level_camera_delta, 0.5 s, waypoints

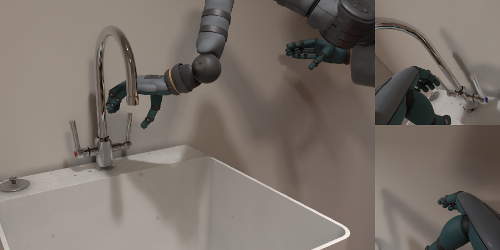R 351 144 1274, -91 31 -28, -40 -42 82, 96, tips 15 -12 123, 21 106 124, 4 106 125, -13 107 122, -28 104 102. L -133 240 927, -45 87 20, 86 48 -18, 62, tips 14 -8 124, 21 -86 126, 4 -86 125, -12 -87 122, -28 -88 110. Camera 1255, 0 28 96, 100 0 0

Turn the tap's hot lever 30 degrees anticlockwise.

R500500500500500500500 L426512513502497505501t500500500i500500500m500500500r500500500l500500500
